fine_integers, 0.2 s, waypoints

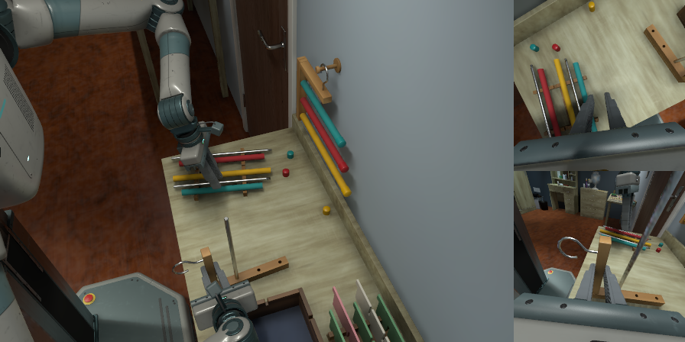R 410 -194 113, -9 89 -45, 99 10 0, 19. L 481 73 125, 24 -6 -97, -33 -94 -2, 25. Base. Camera 428 -739 1029, 14 66 -74, 96 -27 -6
41003,-19351,11283,-14503,-16044,-8963,1929,48148,7320,12525,30501,-5270,3948,2472,0,0,0

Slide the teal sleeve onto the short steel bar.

40975,-19321,11201,-14493,-16054,-8943,0,48277,11278,8536,30589,-3753,4552,2472,-8,-11,0
